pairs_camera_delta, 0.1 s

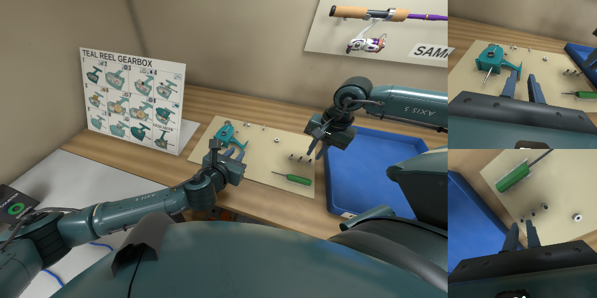R 287 14 536, -1 66 75, -78 -47 41, 17. L 41 13 536, 44 -40 81, 88 35 -31, 24. Base. Head -20 49. Camera 475, 0 -66 -75

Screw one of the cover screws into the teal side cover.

R: position x=+0 y=+10 z=+11 rotation rx=+0.0 ry=+0.6 rz=+0.1 grip=-4 | L: position x=+3 y=+3 z=+19 rotation rx=+0.0 ry=-0.2 rz=-0.2 grip=-2 | base forward=+0 left=+0 turn_left=+0.0
